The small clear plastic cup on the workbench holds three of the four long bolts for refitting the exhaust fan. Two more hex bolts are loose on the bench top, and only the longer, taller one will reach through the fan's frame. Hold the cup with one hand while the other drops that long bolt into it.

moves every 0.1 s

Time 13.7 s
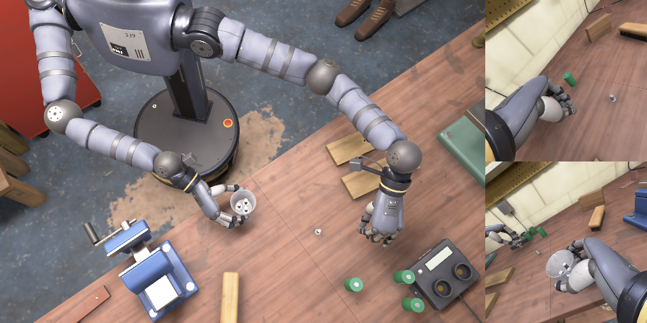C570 R496740308590544509510500400058t515509624i521582626m504582625r488578622l473578609e378717361 L572730290486598487505514599000t516463624i521449625m504447626r488453622l472410609e551713388

L458476510t499494498
L455478510501500500500
L453480510t498493498m500505498
L451484510
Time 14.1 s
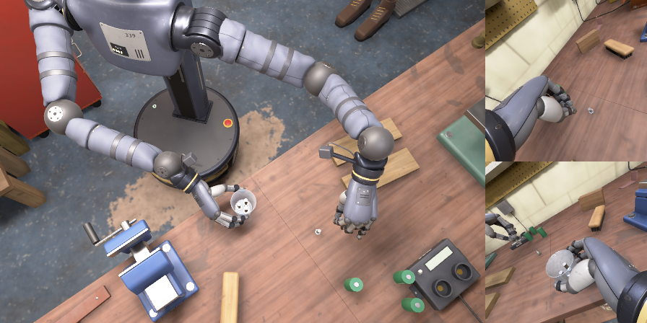C570 R496740308590544509510500400058t515509624i521582626m504582625r488578622l473578609e378717361 L554721295486598487505514599000t516462624i521450625m504447626r488453622l472410609e551719391

L451486510
L451487511
L450488511
L450490511
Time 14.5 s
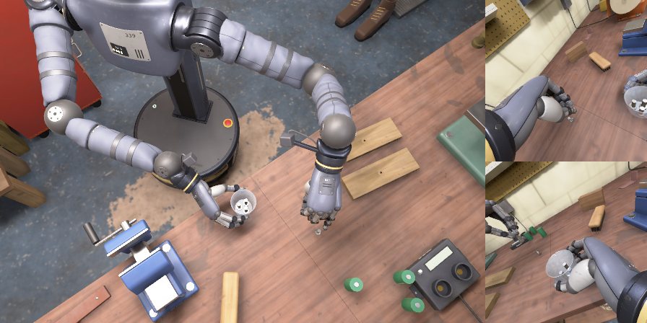C570 R496740308590544509510500400058t515509624i521582626m504582625r488578622l473578609e378717361 L532716299486598487505514599000t516462624i521450625m504447626r488453622l472410609e550721391

L450491511e503491501
L450495511
L450498512
L454505512
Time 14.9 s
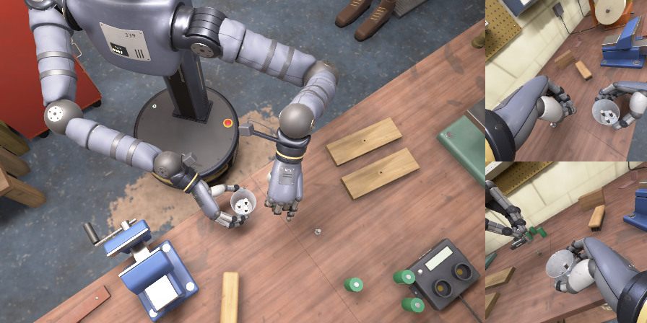C570 R496740308590544509510500400058t515509624i521582626m504582625r488578622l473578609e378717361 L511713304486598487505514599000t516462624i521450625m504447626r488453622l472410609e551717391

L460515511
L475524509
L491528506t498495498m501505497
L501527503t498496498i500501499
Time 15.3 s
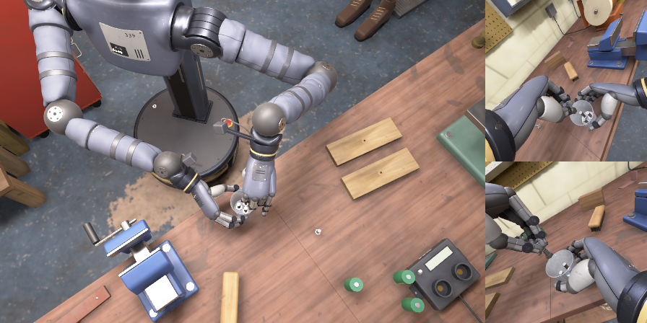C570 R496740308590544509510500400058t515509624i521582626m504582625r488578622l473578609e378717361 L500722308486598487505514599000t516462624i521450625m504447626r488453622l472410609e550721392

L506523502t497497499
L506516501m500504498
L504510501i500500501
L502504500t498495498
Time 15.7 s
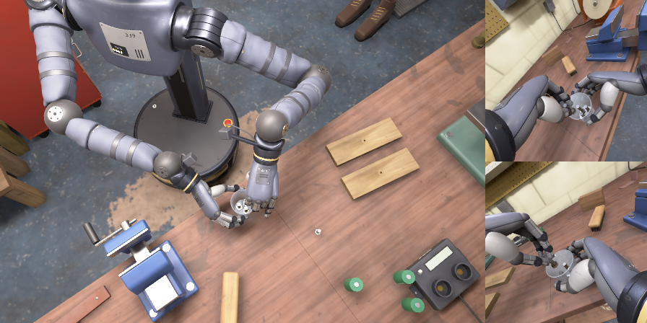C570 R496740308590544509510500400058t515509624i521582626m504582625r488578622l473578609e378717361 L502730308485598487505514599000t515464624i521450624m504448625r488453622l472410609e548729395

hold
Lt498495498i500501499
hold
Li500501499
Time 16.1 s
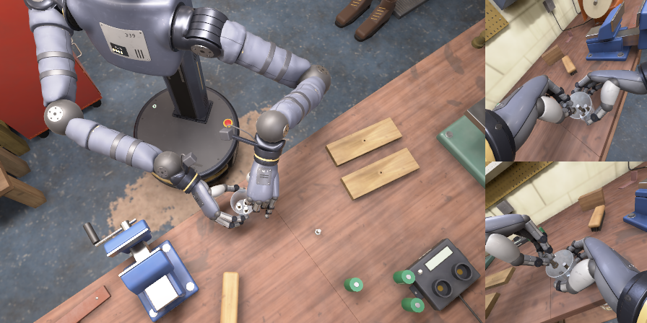C570 R496740308590544509510500400058t515509624i521582626m504582625r488578622l473578609e378717361 L502730308486598487505514599000t515463624i521451624m504448625r488453622l472410609e548729395

Lt499498499m500502499
Lt500501500i500500501m500499500
Lt500502500i500498501m500498500r500498500l500498499
Lt500503500i500496500m500497500r500496500l500497499
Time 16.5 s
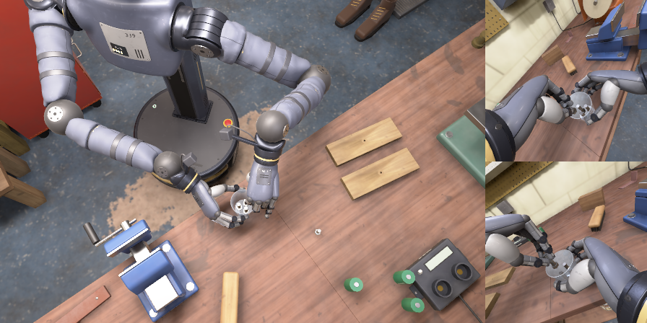C570 R496740308590544509510500400058t515509624i521582626m504582625r488578622l473578609e378717361 L502730308486598487505514599002t515465624i521450625m504446626r488453622l472410609e548729395

Lt500504500i500495500m500496500
Lt500506500i500488500m500491500r499485502l500497499
Lt500503500r500490500l500497499
Ll500499500
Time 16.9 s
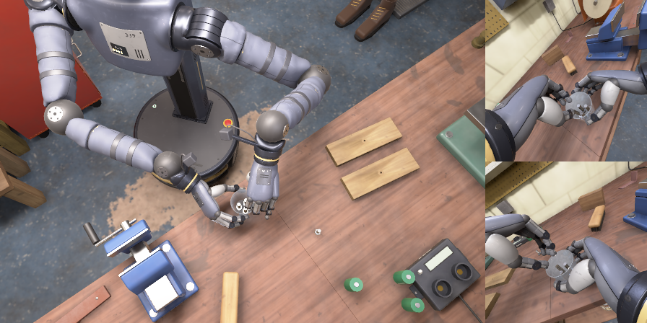C570 R496740308590544509510500400058t515509624i521582626m504582625r488578622l473578609e378717361 L502730308486598487505514599016t515470624i521440625m504438625r488441623l472407608e548729395

Lr500496500l500502501
Lr500496500l500504501
Ll501505502
Ll500504501
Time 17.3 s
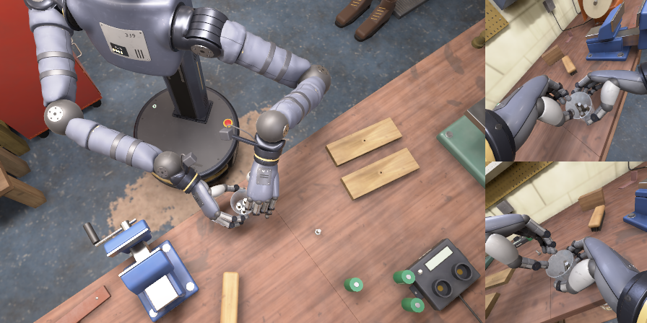C570 R496740308590544509510500400058t515509624i521582626m504582625r488578622l473578609e378717361 L502730308486598487505514599018t515470624i521437625m504436625r488437622l472410609e548729395

Ll500505500
Ll500506500
Ri499496500m500498500r500499500 Lt500503501i500497501m500497500r500497500l500502500
Rt500504500i500498500m500499500 L500497500t500511501i500488501m500489500r500488500l501496500
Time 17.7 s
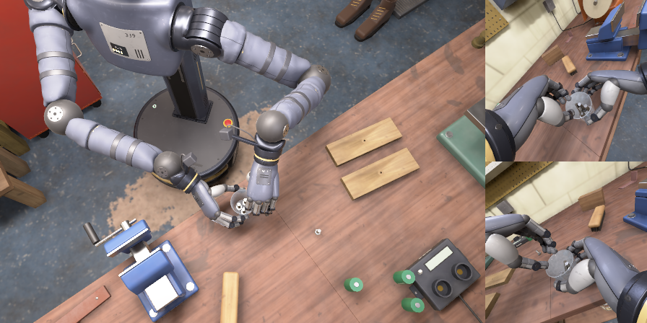C570 R496740308590544509510500400058t515509624i521582626m504582625r488578622l473578609e378717361 L502730308486598487505514599021t515471625i521436626m504435625r488435622l472416609e548729395

Rt500499500i500501500m500501500r500501500 L501491501t500519500i500480500m500483500r500481500l501490498
Rt500498500i500502500m500502500r500502500l500502500 L504483501t500518500i500482500l501491498
Rt500497500i500503500m500503500r500504500l500504500 L507477500m500489499r500490499l500495498
R497497500t500496500i500504500m500504500r500505500l500505500 L512473500m500495500
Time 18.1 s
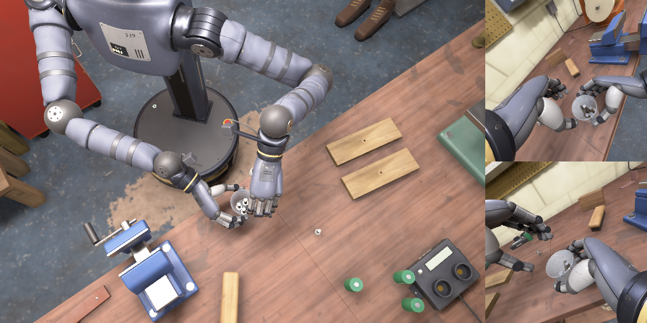C570 R496740308590544509510500400063t515506625i521585626m504585625r488581622l473581609e378717361 L504722308486598487505514599058t515490625i521416626m504417625r488417622l473407608e549725394

R493494499t500491500i500510500m500510500r500515500l500514498 L517471501l499501501
R487488499t500487500i500515500m500515500r500516500l500519495 L520472501l499501501
R483482498r500514499l500515496 L522473501
R479475498i500506499r500508500 L523475501l499502500
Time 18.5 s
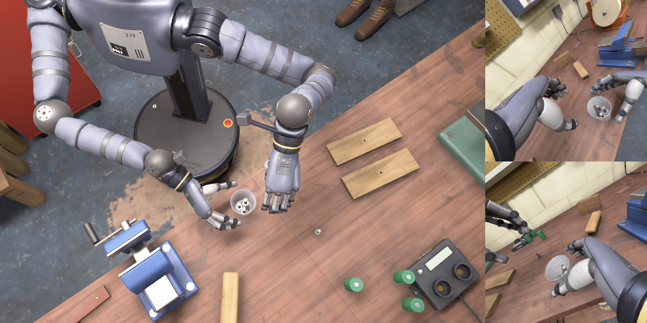C570 R491734307590544509509500400092t515493625i521600626m504599626r488598621l472600604e373714360 L513710309485598487505514599060t515491625i521415626m504416626r488415621l473410609e550721391

R476470498 L525476501
R476466498r500502500 L523480501
R478463498t500501500 L519484501l500499499
R482466498500499500500 L514489500
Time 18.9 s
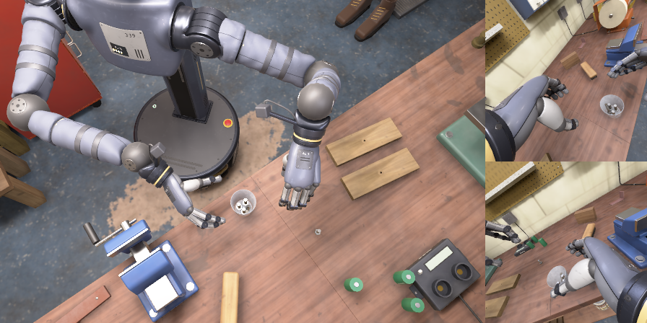C570 R481719306590544509509500400092t515493625i521600625m504600625r488601622l473599605e363704358 L522703309485598487505514599060t515491625i521415626m504416626r488415621l473414610e551717390

R487472499e487472499 L509493500l500498499
R491480499e493480500 L505497500l499498499
R495487500e496489500 Ll499498499
R497494500 Ll499497499
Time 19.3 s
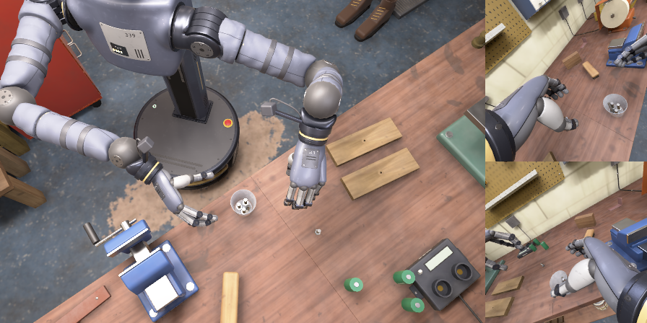C570 R478712306589544509510500401092t515494624i521600625m504600625r488601622l473599605e359695358 L524701309486598487505514599060t515491625i521415626m504416626r488415621l473416611e551716390

L499499500
R499500500
hold
hold
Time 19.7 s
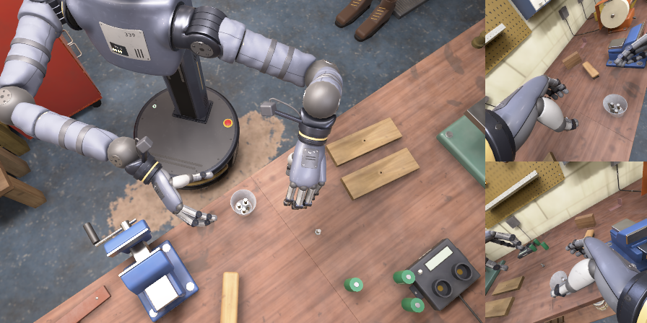C570 R477712306589544509510500401092t515494624i521600625m504600625r488601622l473599605e358695358 L524701309486598487505514599060t515491625i521415626m504416626r488415621l473416611e551716390

hold
hold
hold
hold
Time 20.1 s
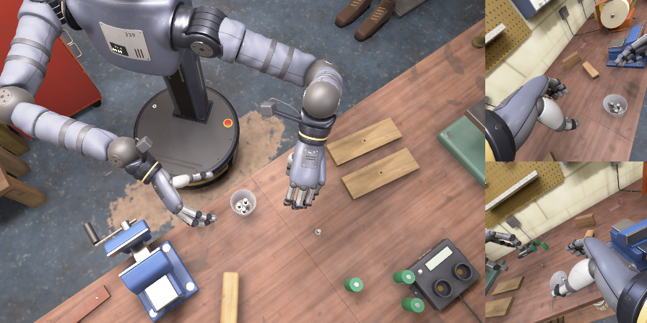C570 R477712306589544509510500401092t515494624i521600625m504600625r488601622l473599605e358695358 L524701309486598487505514599060t515491625i521415626m504416626r488415621l473416611e551716390

done
